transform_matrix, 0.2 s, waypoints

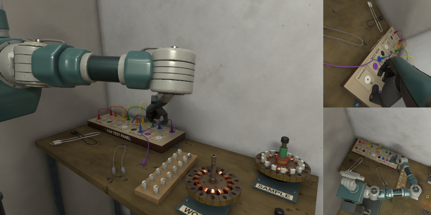R 482 -268 119, 25 -11 -96, 10 99 -8, 12, tips 17 28 107, 18 66 107, 7 44 74, -10 40 66, -22 39 60. Base. Camera -244 -690 439, 84 47 -28, 48 -88 -3
matrix: -0.964 0.102 0.246 0.482 0.078 0.991 -0.107 -0.268 -0.255 -0.084 -0.963 0.119; gripper: 0.012; thumb: 0.017 0.028 0.107; index: 0.018 0.066 0.107; middle: 0.007 0.044 0.074; ring: -0.010 0.040 0.066; little: -0.022 0.039 0.060
base: 0.000 0.000 0.000

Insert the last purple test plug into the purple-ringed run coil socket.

matrix: -0.995 0.037 0.091 0.458 0.029 0.995 -0.092 -0.270 -0.094 -0.089 -0.992 0.118; thumb: 0.017 0.028 0.106; index: 0.018 0.066 0.108; little: -0.021 0.039 0.059
